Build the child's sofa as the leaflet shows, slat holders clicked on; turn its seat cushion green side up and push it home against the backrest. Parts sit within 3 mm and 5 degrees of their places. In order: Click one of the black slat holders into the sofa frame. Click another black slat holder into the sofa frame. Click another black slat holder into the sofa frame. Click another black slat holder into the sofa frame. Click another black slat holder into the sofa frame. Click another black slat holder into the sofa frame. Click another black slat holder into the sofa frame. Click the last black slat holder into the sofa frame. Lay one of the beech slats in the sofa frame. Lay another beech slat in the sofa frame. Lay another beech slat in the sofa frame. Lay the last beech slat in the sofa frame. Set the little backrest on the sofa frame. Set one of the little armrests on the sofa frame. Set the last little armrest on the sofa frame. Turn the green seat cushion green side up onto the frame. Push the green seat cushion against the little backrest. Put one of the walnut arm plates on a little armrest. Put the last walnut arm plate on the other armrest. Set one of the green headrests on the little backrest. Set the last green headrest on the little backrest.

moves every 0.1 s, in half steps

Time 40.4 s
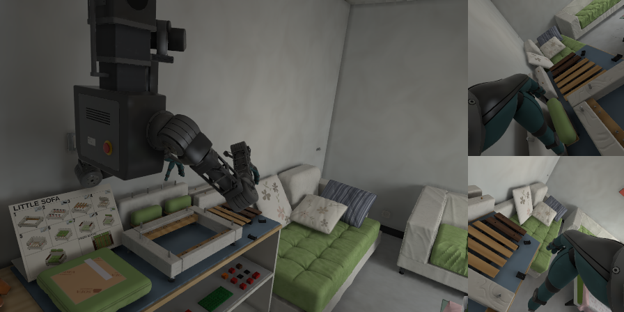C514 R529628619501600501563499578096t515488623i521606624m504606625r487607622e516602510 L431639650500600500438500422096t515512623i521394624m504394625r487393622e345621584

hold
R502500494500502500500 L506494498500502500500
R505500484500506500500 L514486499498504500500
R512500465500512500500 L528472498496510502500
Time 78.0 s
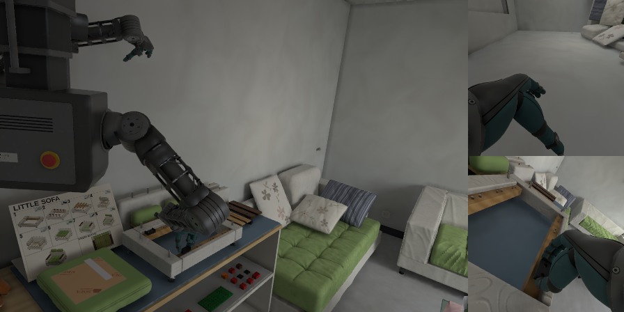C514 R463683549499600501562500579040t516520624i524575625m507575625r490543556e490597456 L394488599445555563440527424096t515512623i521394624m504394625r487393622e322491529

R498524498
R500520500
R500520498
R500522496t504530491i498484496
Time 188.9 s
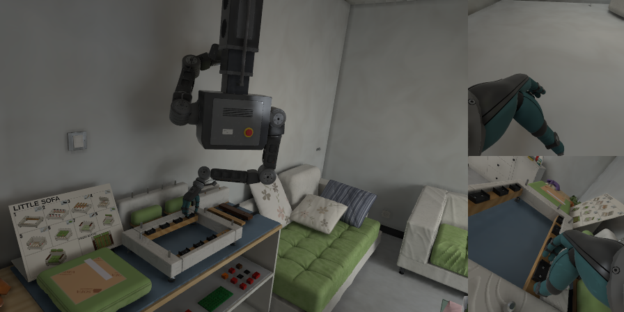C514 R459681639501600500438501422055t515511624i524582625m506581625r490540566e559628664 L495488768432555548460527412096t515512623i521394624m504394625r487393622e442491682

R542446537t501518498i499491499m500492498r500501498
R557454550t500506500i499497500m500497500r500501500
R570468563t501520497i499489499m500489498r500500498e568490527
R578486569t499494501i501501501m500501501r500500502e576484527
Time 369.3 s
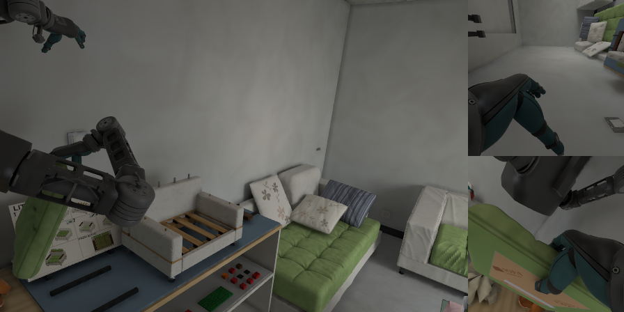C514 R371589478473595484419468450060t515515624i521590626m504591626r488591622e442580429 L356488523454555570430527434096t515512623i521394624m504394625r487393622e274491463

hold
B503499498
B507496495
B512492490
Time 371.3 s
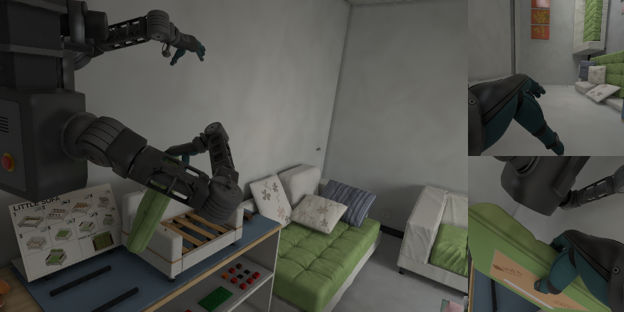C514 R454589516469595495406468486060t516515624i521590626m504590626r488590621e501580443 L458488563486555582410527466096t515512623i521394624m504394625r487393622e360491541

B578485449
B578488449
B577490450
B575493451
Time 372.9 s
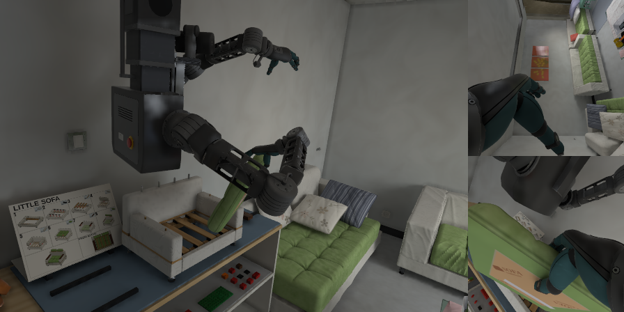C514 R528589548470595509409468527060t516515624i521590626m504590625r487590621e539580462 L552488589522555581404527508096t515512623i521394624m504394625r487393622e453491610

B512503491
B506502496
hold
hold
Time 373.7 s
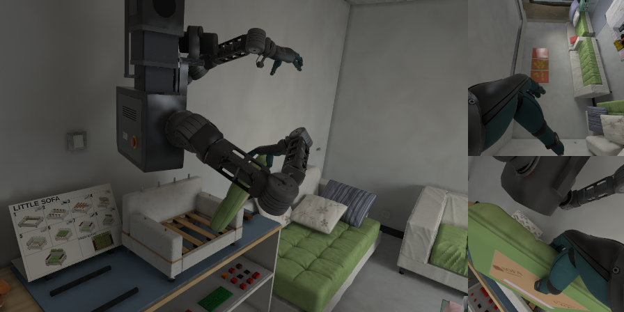C514 R530589549470595509410468529060t516515624i521590626m504590626r487590621e540580463 L555488589523555580404527510096t515512623i521394624m504394625r487393622e457491612

R489506507503504510500
R479516515507508518500
R469522520510512525500
R458532525514514531500
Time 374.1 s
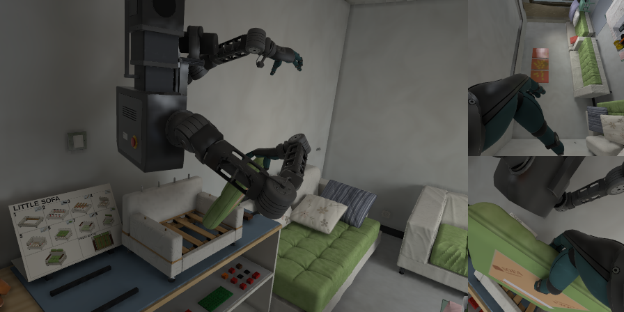C514 R526592552461591514415458532060t515515624i521590626m504590626r487590621e538583461 L555488590523555580404527510096t515512623i521394624m504394625r487393622e457491612

R452538529516516533500
R448544529516518535500
R444546528518518535500
R442550526520518535500
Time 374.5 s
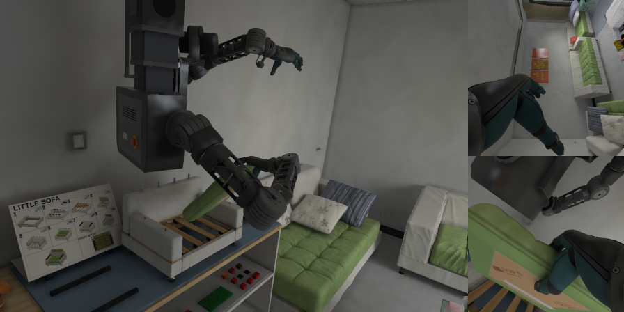C514 R517600557446580526428440535060t515515624i521590626m504590626r487590621e530591457 L555488590523555580404527510096t515512623i521394624m504394625r487393622e457491612

R440552526520518535500
R438554526520518535500e441548486
R436558526520518531500
R438562524520516529500
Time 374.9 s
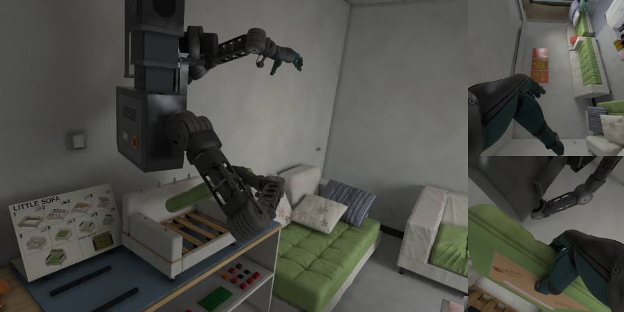C514 R502612564434560545450420534060t515514624i521589626m504589626r487590622e518600454 L555488590523555580404527509096t515512623i521394624m504394625r487393622e457491612

R443564520520514527500
R453558517518510523500
R463550514515508517500
R473536510511506513500
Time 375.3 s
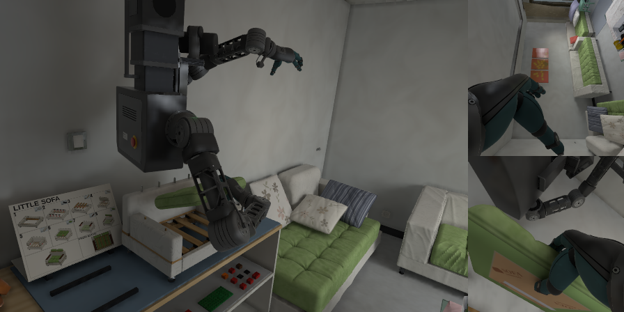C514 R493622568430546555464411529060t515514624i521589626m504589626r487590622e506610455 L555488589523555580404527509096t515512623i521394624m504394625r487393622e457491612

R482524507507504509500
hold
hold
hold
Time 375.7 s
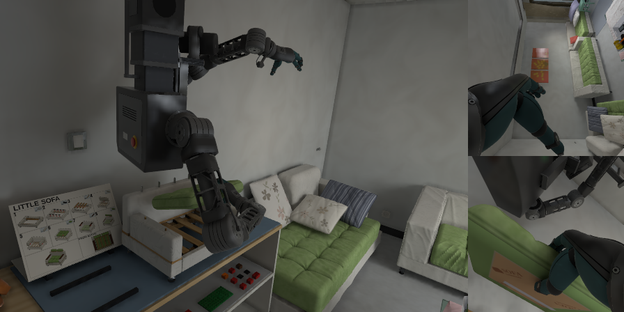C514 R490627569430542558468409527060t515514624i521589626m504589626r487589622e502612456 L555488589523555580404527510096t515512623i521394624m504394625r487393622e457491612

R500498498504500504500
R500498500
Re504498500
hold
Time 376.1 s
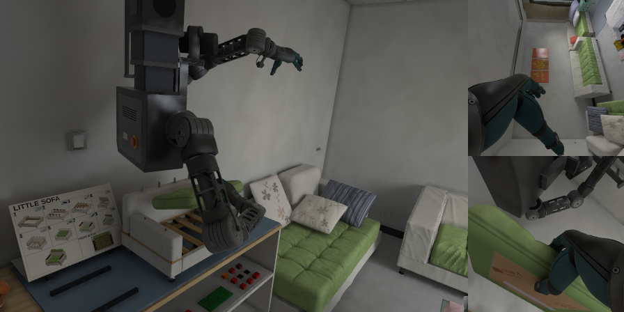C514 R489627569430541558469409526060t515514624i521589626m504589626r487589622e503612456 L555488589523555580404527510096t515512623i521394624m504394625r487393622e457491612

hold
hold
R498502498506500502500
R498510496
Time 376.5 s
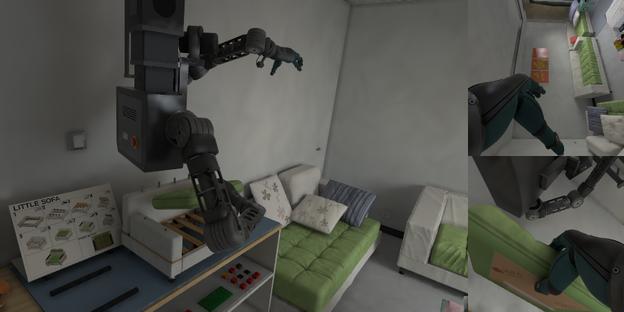C514 R489627569430541558469409527060t515514624i521589626m504589626r487589622e503611456 L555488590523555580404527510096t515512623i521394624m504394625r487393622e457491612

R496528494506500502500
R496544494506498502500
R498562496506500504500
R500570498506500504500
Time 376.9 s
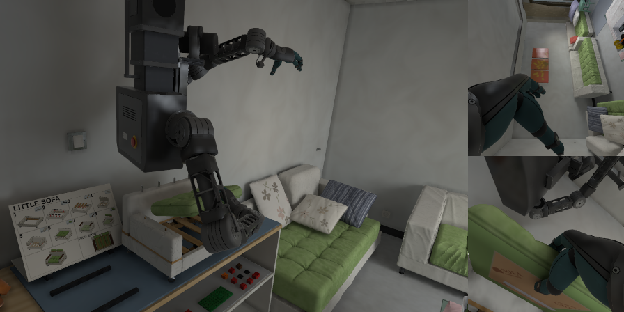C514 R489636568430540559468408524060t515514624i521589626m504589626r487589622e501614458 L555488589523555580404527509096t515512623i521394624m504394625r487393622e457491612

R502576500506500504500
R502574500506500504500
R502570500e498516534
R500564500504500504500e500514532
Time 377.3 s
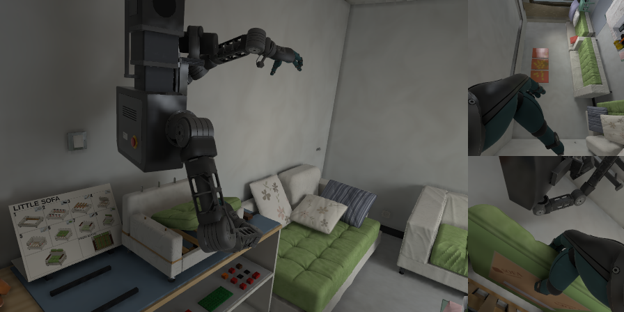C514 R489651568429538560470407522060t515514624i521589626m504589626r487589622e498618465 L555488590523555580404527509096t515512623i521394624m504394625r487393622e457491612

R502552500e500512530
R502538500e494510526
R500526500t503542487i500480499m501484497e497506518
R500518500500500500500t502532492i500485499m501488498r500497500e497504512
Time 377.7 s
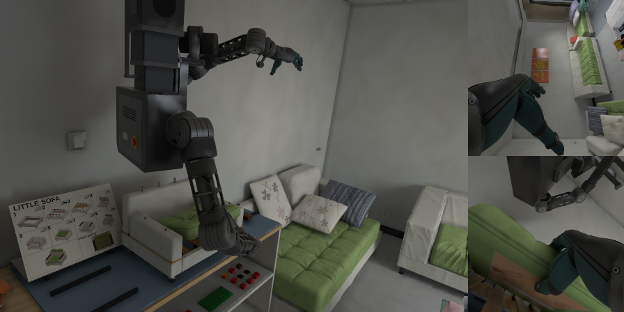C514 R489660568429537560470407522060t515514624i521589626m504589626r487589622e498620470 L555488589523555580404527510096t515512623i521394624m504394625r487393622e457491612

R500512500t500511499i500495500m500496500r500499500e497504510
R502510498t500499500i500501500m500501500r500501500
R504516496t499497500i500503500m500504500r500504500
R504522496t500497499i500506500m500506500r500506500
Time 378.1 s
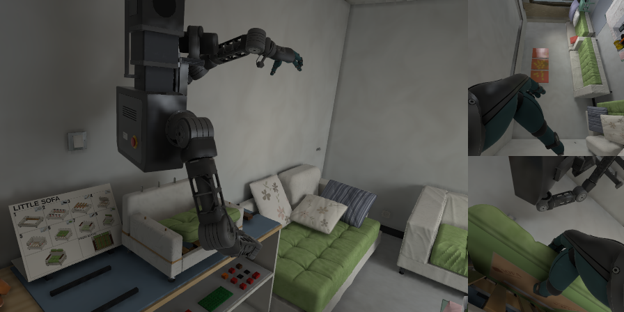C514 R490663567429538560470407522066t515509624i521590626m504590626r487590622e498620471 L555488589523555580404527510096t515512623i521394624m504394625r487393622e457491612

R504528496t500480499i500511500m500516500r500516500
R504532496t500481499i500510500m500510500r500510500
R506534496t500484498i500507499m500503499r500503500
R504534498t500495499i500500499
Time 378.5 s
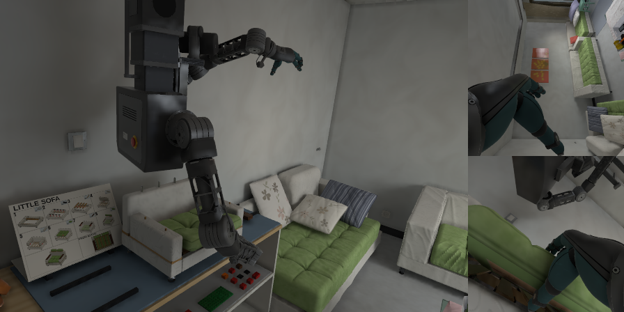C514 R491668567429537560470407522096t515487623i521601626m504602626r487603622e498621476 L555488590523555580404527510096t515512623i521394624m504394625r487393622e457491612

R504534498t500502501i500498500
R502532498t500505502
R502530500t500508503
R502528500t500509503
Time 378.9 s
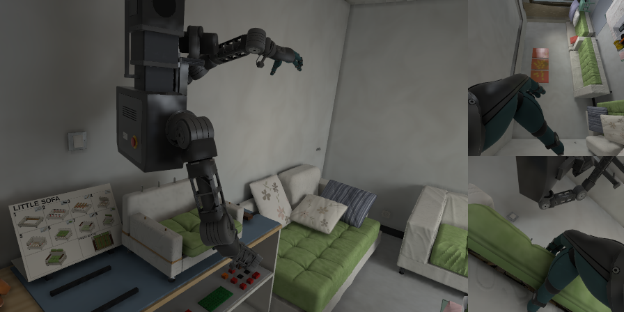C514 R491676566429537560471407522096t515486622i521599626m504599625r487600622e498622482 L555488589523555580404527510096t515512623i521394624m504394625r487393622e457491612

R502520502t499510503
R500514500t499509502
R502508496t499507501
R511502493
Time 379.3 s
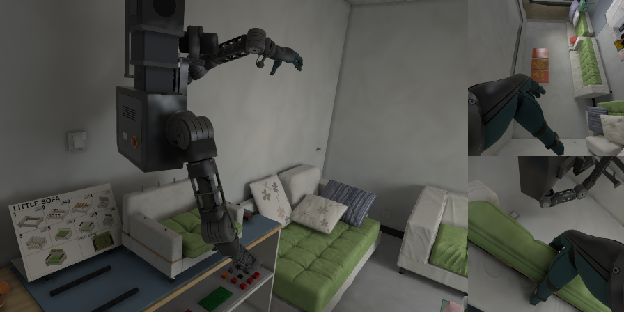C514 R492679566429537560470407522088t515497625i521599626m504599625r487600622e498623485 L555488589523555580404527510096t515512623i521394624m504394625r487393622e457491612

R521498487t500499499
R529496480t500497499
R536496476498500502500t500496499
R540496473494502504500t500493499i500505499m500506500r500506500
